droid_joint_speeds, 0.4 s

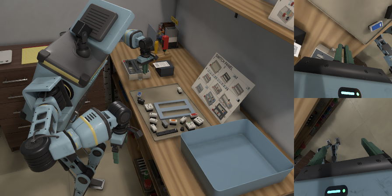R joints 130 72 -92 124 -81 96 -127, 401 -335 193, 0 0 -100, 0 -100 0, 110. L joints 125 97 -97 128 89 -91 -4, 335 453 129, 1 1 -100, -58 -81 -2, 8. Torso joints 403. Base. Camera 642 -1061 1027, -15 79 -59, 98 21 4

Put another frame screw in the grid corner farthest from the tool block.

[-0.12, 0.00, 0.11, 0.00, -0.02, 0.03, 0.00, 0.00, 0.14, 0.79, -0.07, 0.02, -0.12, -0.13, -0.57, 1.00, 0.004, 0.000, 0.000, 0.000]
